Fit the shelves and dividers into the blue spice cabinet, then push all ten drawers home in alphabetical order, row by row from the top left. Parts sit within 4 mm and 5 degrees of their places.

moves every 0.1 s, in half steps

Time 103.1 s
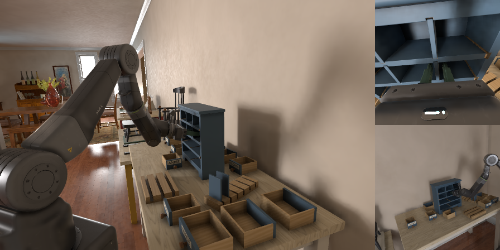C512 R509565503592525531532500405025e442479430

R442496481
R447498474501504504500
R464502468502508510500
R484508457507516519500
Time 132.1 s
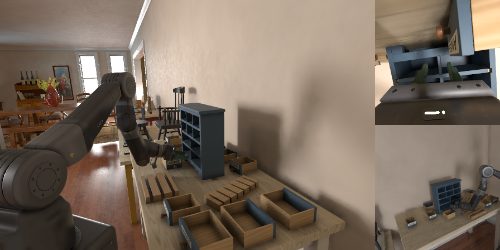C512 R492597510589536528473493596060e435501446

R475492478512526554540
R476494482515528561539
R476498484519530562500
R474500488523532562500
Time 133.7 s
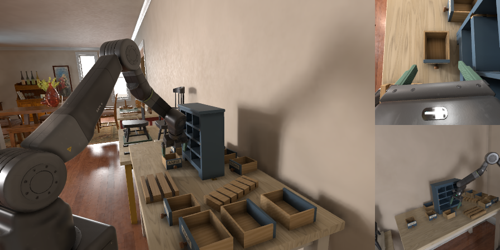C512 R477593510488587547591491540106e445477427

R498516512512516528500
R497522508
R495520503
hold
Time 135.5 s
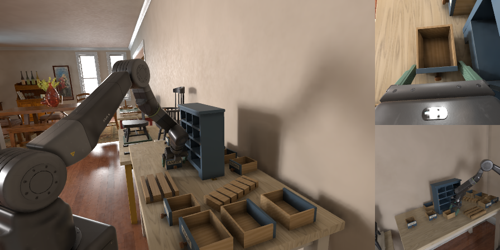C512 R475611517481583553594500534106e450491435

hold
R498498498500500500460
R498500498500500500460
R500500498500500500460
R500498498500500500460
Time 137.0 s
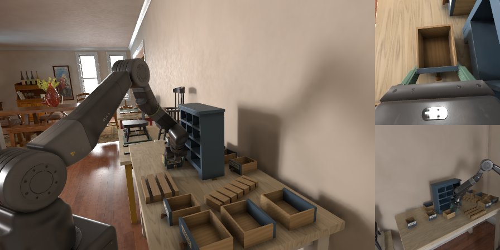C512 R475610517481583552594500534088e450491435

R496450501498508500500
R491432507496516499500
R479420515494530499500
R473416520492544501500
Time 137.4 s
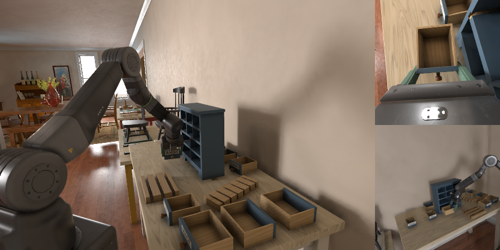C512 R473598518488585552598501522088e443482432

R468412521492550501500
R469414519492550499500
R469416517494552499500
R470418513496556499500
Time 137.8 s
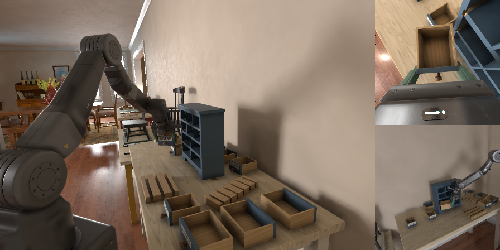C512 R465577523509588547598501480088e430472428

R474418510496560497500
R479418507499564496500
R484422501501568494500
R488424498505568493500
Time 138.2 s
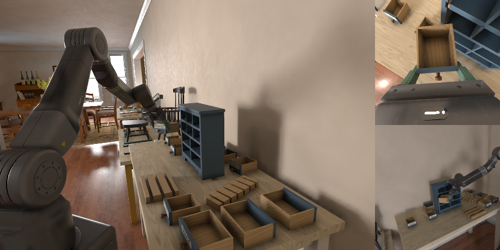C512 R460560525532588536578497437088e420467425

R493434495507564493500
R497444493509558493500
R499458492509546495500
R503470492507534495500
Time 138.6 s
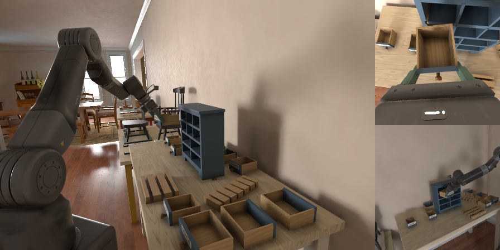C512 R459550524548584525548499412088e415467425

R512480498505522497500
R522490503502512498500
R527496506
R524498504
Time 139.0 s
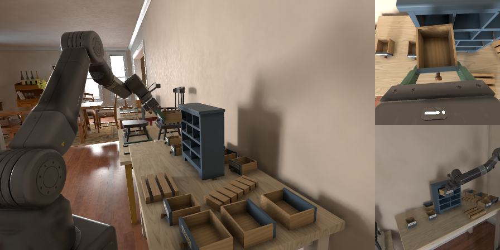C512 R464548525551583522541499409088e415469427

hold
R504498499
hold
hold
hold
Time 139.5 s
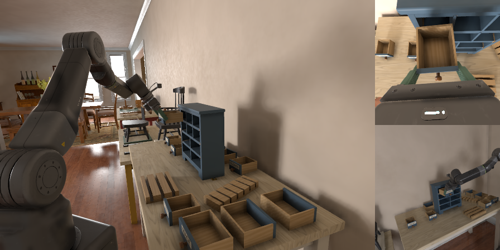C512 R465548525551583522541499409088e416469427

R503498496
R506498499
R510496502
R510496502
R510498502
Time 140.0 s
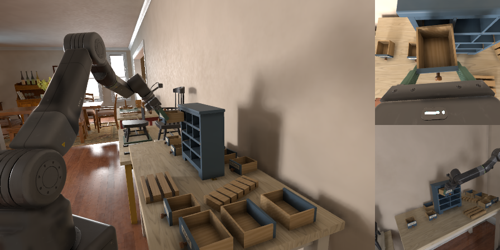C512 R466548526551583522541499409088e417470428

R510498502
R510498502
R510496502
R510496500
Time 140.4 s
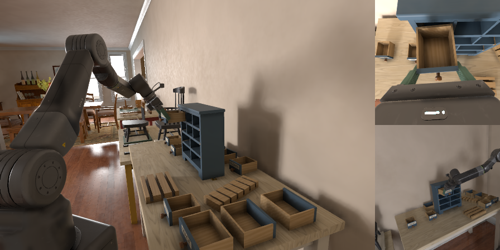C512 R468548527551583522541499409088e418471429

R510498498
R513498496
R512498498
R510496500
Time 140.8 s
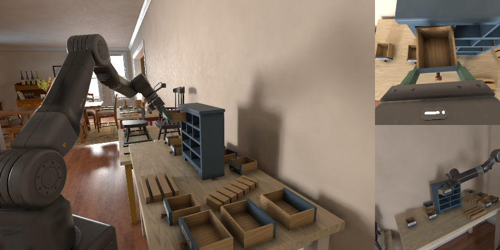C512 R470548527551583522541499409088e419471429

R510498502
R508498501
hold
hold
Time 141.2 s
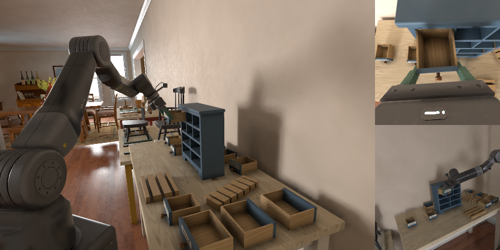C512 R472548528551583522541499409088e420472430

R506498501500502498500
R513498508502506498500
R524500516502512500500
R533500519502514500500
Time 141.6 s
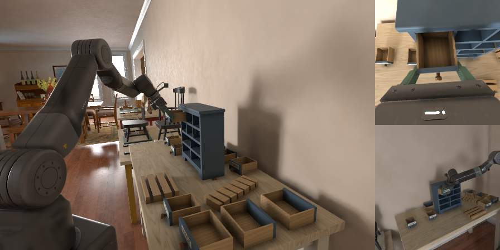C512 R474548530552583520536500407088e420475432

R544500519
R548498516
R547498511
R541498510
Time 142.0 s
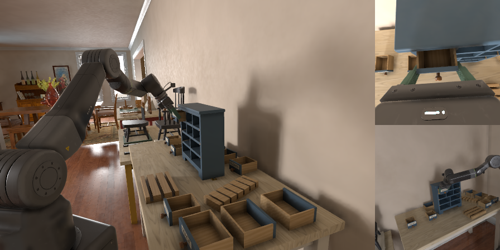C512 R483548534553583519533500406088e425482437

R531498507
R520498503
hold
R502496498
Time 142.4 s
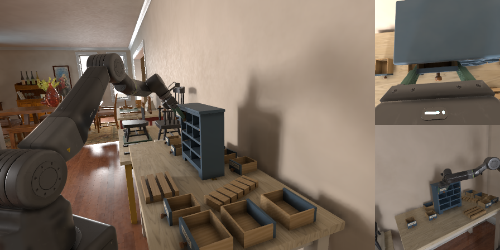C512 R488548535553583519533500406088e427485438

hold
hold
R501500496500500500512
hold
hold
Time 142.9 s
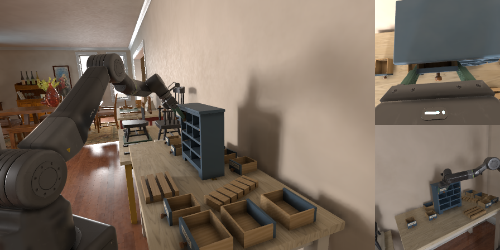C512 R488548535553583519533500406088e427485439

hold
hold
R502498498
R498498498
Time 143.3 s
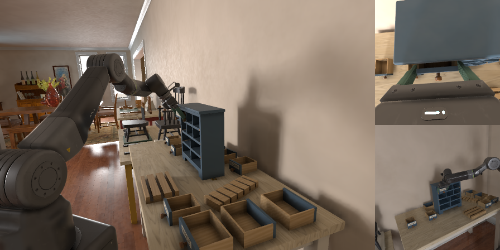C512 R488548535553583519533500406100e427485439

R487498492
R474496488
R468494485
R468496487
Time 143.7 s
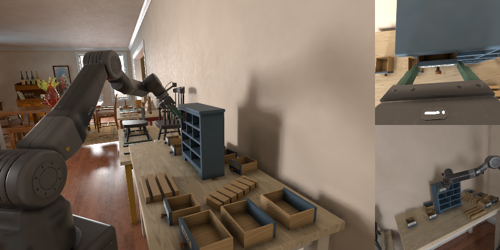C512 R483548534553583519533500406100e425482437

R481498491
hold
hold
R501500496500500500460
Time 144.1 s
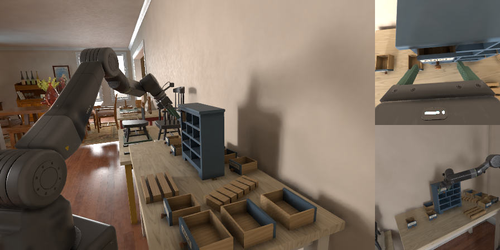C512 R481548533553583519533500406100e424480436

R501498496500500500460
R500498498500500500460
hold
hold
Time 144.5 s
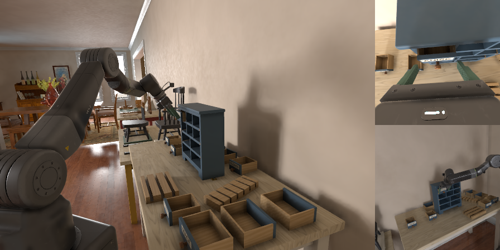C512 R481548533553583519533500406100e424481436

hold
hold
R501498496500500500471
hold
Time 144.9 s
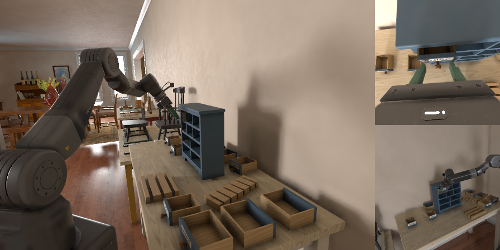C512 R481548533553583518533500406060e424481436

hold
hold
hold
R504498499
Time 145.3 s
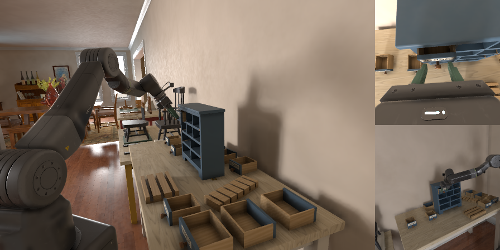C512 R481548533553583518533500406052e424481436

R512498500
R522500503
R529500507
R535498510
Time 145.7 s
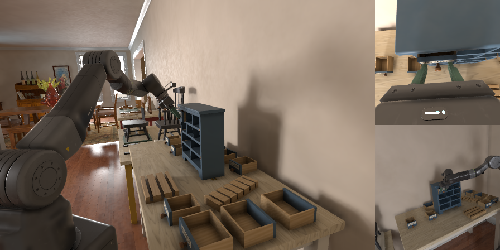C512 R484548535553583518533500406052e426483438

R529498507
R522498503
hold
hold
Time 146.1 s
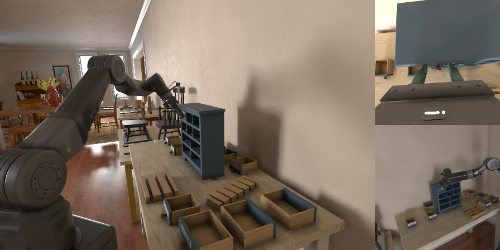C512 R489548536553583518533500406052e428486439

hold
R493496495
R481492489502500500540
R470486483500500500540
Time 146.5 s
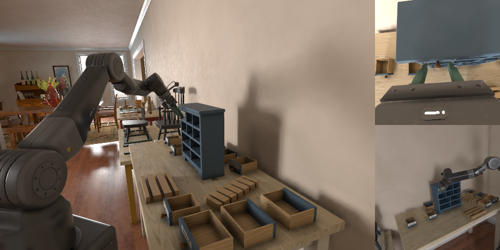C512 R486547535553583519533500406052e427484438

R469482475498500502540
R482480459495500505540
R502476438491500507540
R520470412486500510522
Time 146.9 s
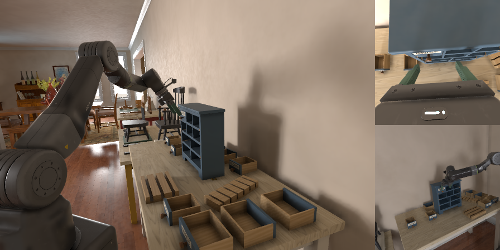C512 R484542525550585514533496406092e425476432

R529466393484500514500
R539462383483500516500
R543462379483500516500
R547462380486498514500
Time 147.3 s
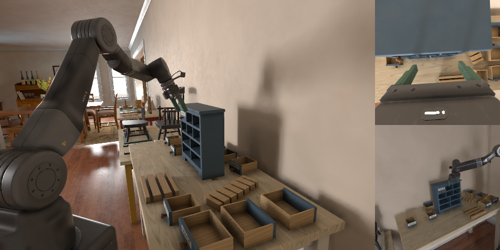C512 R492535500541591504534489407106e429463418

R549462382486496514500
R551462382488496512500
R553464383488496512500
R555464383490498511500
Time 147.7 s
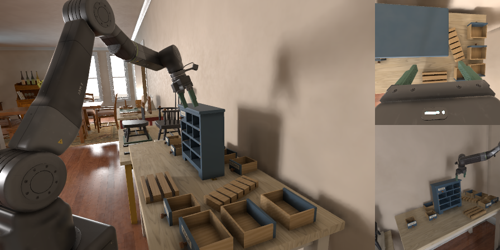C512 R503527476532595498539485409106e434453404

R556464385493498509500
R554462385493498507500
R554464387493498505500
R551466397
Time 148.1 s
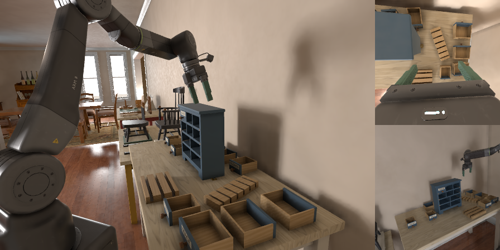C512 R515520452527596494541483410106e437447390

R547470408496500501500
R538474423496500501500
R530480440498500502500
R519486458
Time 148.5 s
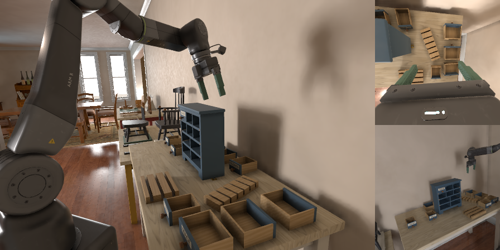C512 R522515438526596493541482411106e438445383

R510492473
hold
hold
R498498498
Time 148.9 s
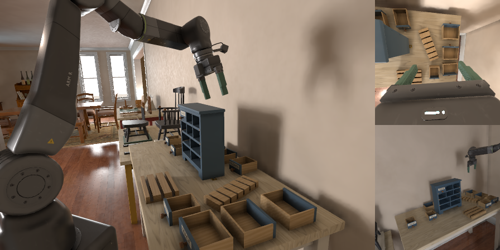C512 R524514435526596493541482411106e438444381

R498498498
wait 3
R498498500
hold
hold
R498500498
hold
R498494498
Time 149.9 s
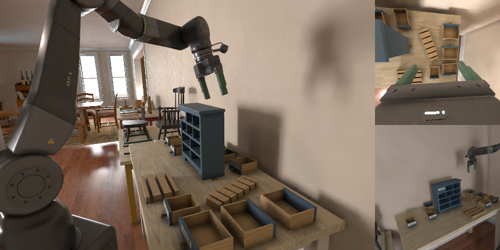C512 R524514435526596492541482411106e438444381

R498480498e502484502
R498464498e502466502
R498454498500500500500e502456502
R498454498e502458502
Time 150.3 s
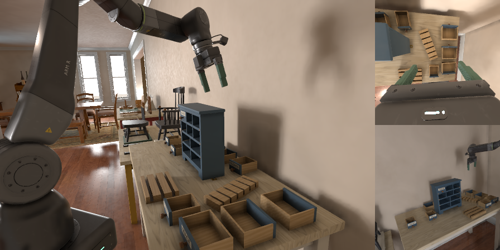C512 R524507435526596492541482411106e438439381

R498460498e502460502
R498476498e502470502
hold
hold
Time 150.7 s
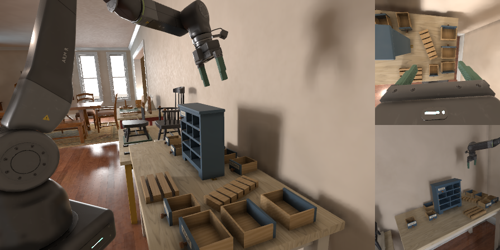C512 R524502435526596492541481411106e438432381

hold
hold
hold
B499501500
B498505500
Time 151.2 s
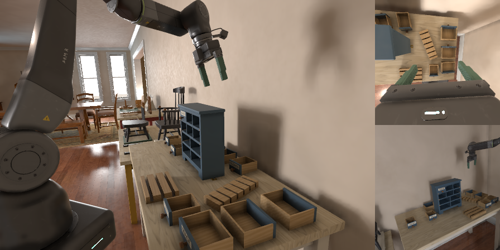C512 R524502435526596492541482411106e438432381

B495512500
B492518500
B490524500
B488530501
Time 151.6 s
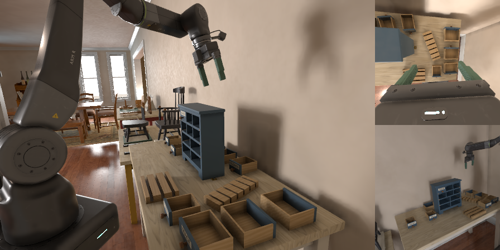C512 R523502444526596492541482411106e438432389

B485535501
B482540501
R498498500 B480545500
B479550500
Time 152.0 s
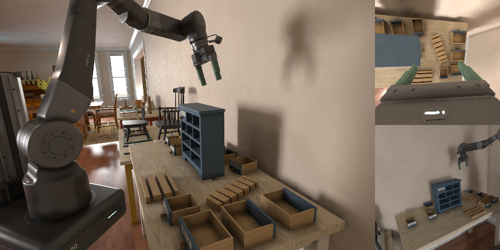C512 R523502461526596492542482411106e438432408

B477554501
B476557501
B474560501
B473563501
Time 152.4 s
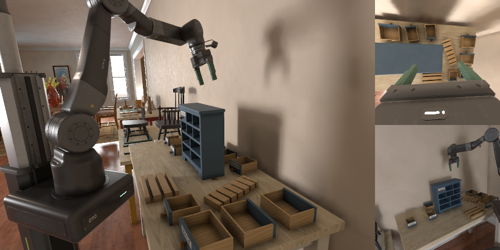C512 R522502492526596492542482411106e437433434

B472565501
B472566501
B471567501
B471568501
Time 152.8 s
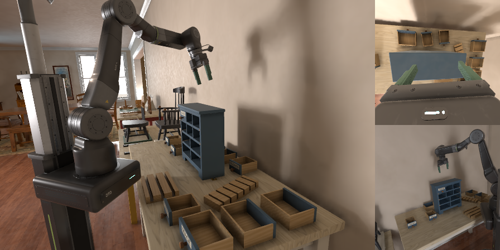C512 R521502523526596492542481411106e436432465

B471568501
B471568501
B471566501
B472564501
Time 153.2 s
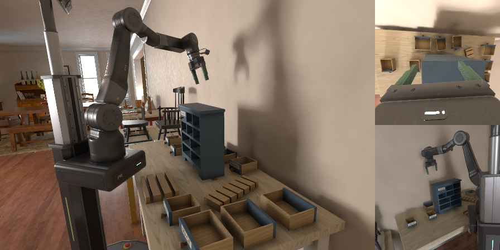C512 R520502555526596492542481411106e435432497

B474561501
B475559501
B476556501
B478552501
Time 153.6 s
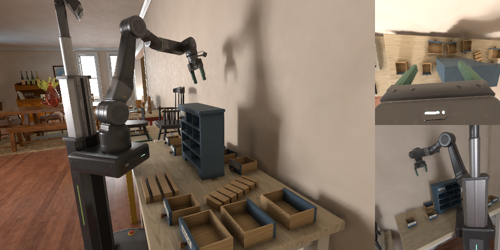C512 R519502583526596493543481411106e434432524

B480547500
B482542500
B484538500
B486533501
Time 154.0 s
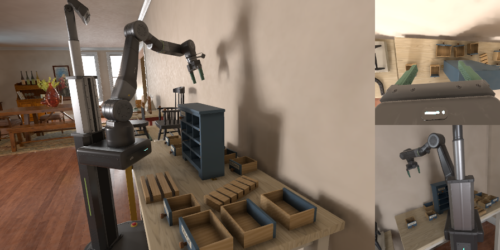C512 R518502600526596493543481411106e433432545

B488527501
B491520500
B494515500
B497509500
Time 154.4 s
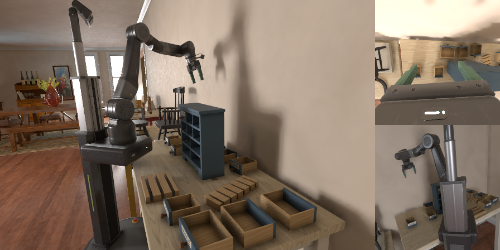C512 R517502611527596493543481412106e433432555

hold
hold
hold
hold
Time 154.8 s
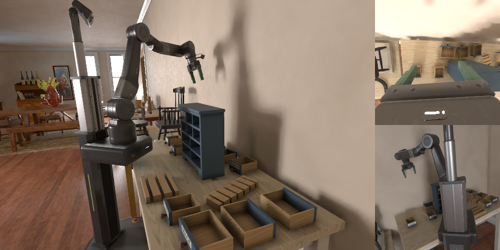C512 R518502611527596493543482411106e433432556

hold
R503508492500500502500
R507518481499500504500
R515534466499500506500
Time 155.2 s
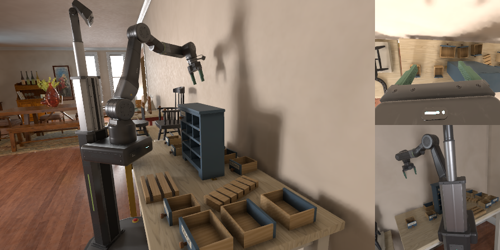C512 R519505609525597492543482412106e434433556

R524552451498500510500
R532570436498500514500
R538582427498502516500
R541588421500500514500
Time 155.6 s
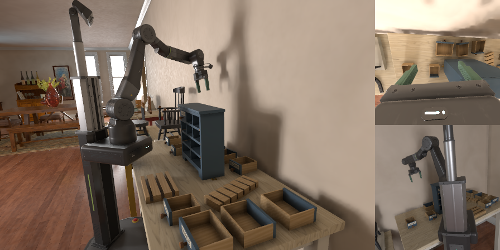C512 R525518598516598491544485412106e441435556

R541590421500500514500
R541590419500500512500
R543590422500500510500
R541590421502502510500
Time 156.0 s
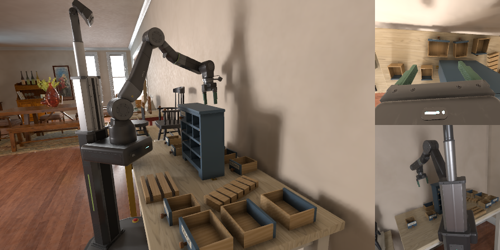C512 R536541579505599491546490412106e453440555

R541588419503502509500
R543588420503500509500
R541588421503500507500
R542590424503500505500
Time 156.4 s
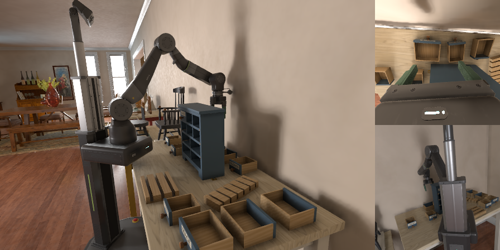C512 R545560562499600494546495411106e469448552

R540590423504500503500
R540590423504498503500
R540588425504498501500
R537584433504500499500
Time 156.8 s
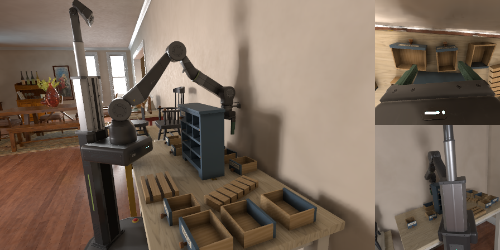C512 R555580546497600497547499412106e484460546

R529578444504500499500
R518566462
R510556477
R503538492
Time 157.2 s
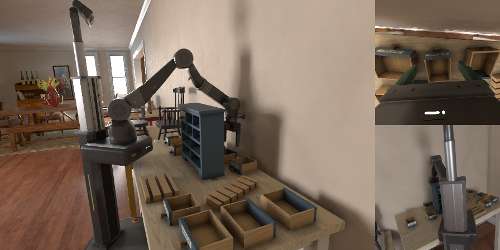C512 R559594539497600498547500412106e493470542

R498524498
R498510500
hold
hold
hold
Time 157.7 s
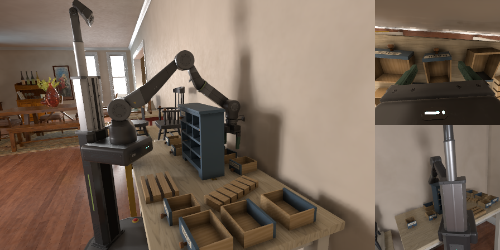C512 R559596539497600498547500411106e495472543

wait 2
R496504499
R496512499
R496528499502500500500
R496538499
